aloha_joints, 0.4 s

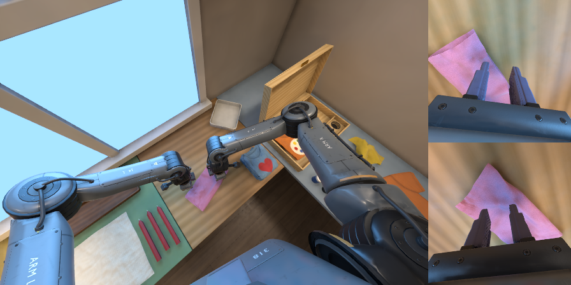R joints 67 28 -104 107 -72 -26 83, 344 -103 81, 0 0 -100, -100 10 0, 33. L joints 81 13 -120 100 -59 -14 77, 367 53 80, 0 0 -100, 99 -14 0, 36. Torso joints 516. Base. Head -25 67. Camera 213 -24 845, 36 -17 -92, -42 -91 0
[1.420, 0.230, -2.103, 1.745, -1.033, -0.237, 1.346, 0.38, 1.177, 0.481, -1.808, 1.863, -1.257, -0.455, 1.449, 0.36, 0.516, 0.000, 0.000, 0.000, -0.429, 1.162]

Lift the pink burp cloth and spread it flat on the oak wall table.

[1.455, 0.185, -2.145, 1.721, -0.987, -0.184, 1.109, 0.38, 1.189, 0.466, -1.850, 1.920, -1.238, -0.481, 1.786, 0.42, 0.516, 0.000, 0.000, 0.000, -0.429, 1.162]
